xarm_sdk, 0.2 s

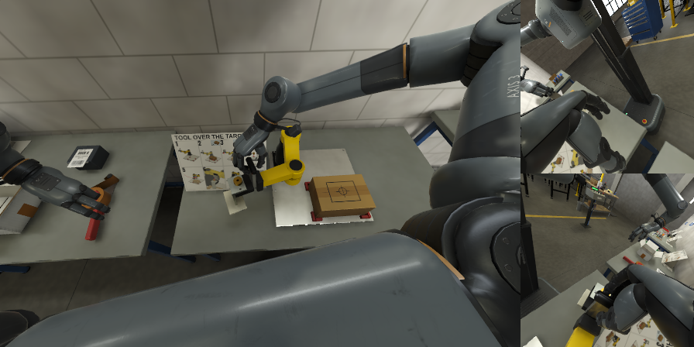R 417 -58 377, -13 -7 -99, -14 99 -5, 23, tips 17 26 123, 25 65 124, 6 65 125, -13 40 66. L 396 422 353, -2 -1 -100, 51 86 -2, 77, tips 17 0 124, 28 -93 125, 6 -93 125, -13 -41 66. Base. Head -13 58. Camera 117 -15 824, 52 -12 -85, -22 -98 0
right.set_servo_cartesian([417.4, -57.7, 377.1, -176.9, -7.7, -172.3])
right.set_gripper_position(202)
right.move_thumb(16.8, 25.8, 123.4)
right.move_index(25.2, 65.0, 124.3)
right.move_middle(5.6, 65.2, 124.7)
right.move_ring(-13.1, 40.3, 66.4)
left.set_servo_cartesian([396.3, 422.3, 353.1, -178.9, -0.5, 149.5])
left.set_gripper_position(683)
left.move_thumb(17.0, 0.3, 123.6)
left.move_index(27.8, -93.2, 124.8)
left.move_middle(5.6, -93.4, 124.6)
left.move_ring(-13.2, -40.7, 66.3)
base.move(0.0, 0.0, 0.0)
head.move(-12.6, 58.1)

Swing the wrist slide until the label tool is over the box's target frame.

right.set_servo_cartesian([417.6, -57.7, 377.1, -176.9, -7.7, -172.3])
right.set_gripper_position(135)
right.move_thumb(16.8, 29.8, 123.4)
right.move_index(25.2, 61.0, 124.3)
right.move_middle(5.6, 60.2, 124.7)
right.move_ring(-13.3, 40.1, 66.3)
left.set_servo_cartesian([396.5, 422.4, 353.0, -178.9, -0.5, 149.5])
left.set_gripper_position(680)
left.move_thumb(16.9, 0.0, 123.6)
left.move_index(28.2, -94.0, 124.7)
left.move_middle(5.6, -93.8, 124.5)
left.move_ring(-13.4, -40.8, 65.8)
